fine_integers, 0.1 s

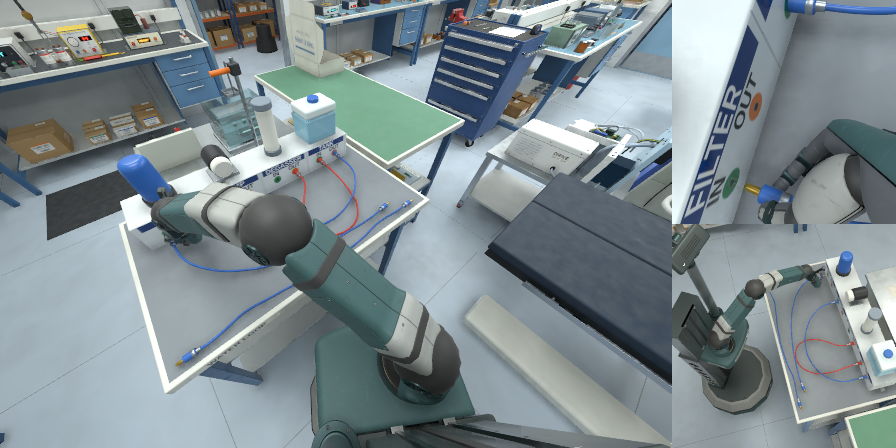R 458 619 48, 9 86 -50, 30 -50 -81, 4, tips 17 34 124, 15 61 125, 7 45 62. Base. Camera 15 165 632, 61 -7 -79, -11 -99 0
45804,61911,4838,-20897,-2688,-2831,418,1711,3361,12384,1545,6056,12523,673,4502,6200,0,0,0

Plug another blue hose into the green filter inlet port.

46161,62249,5018,-21120,-1821,-2738,0,1990,4928,11866,1839,4358,11868,671,4511,6240,25,0,0
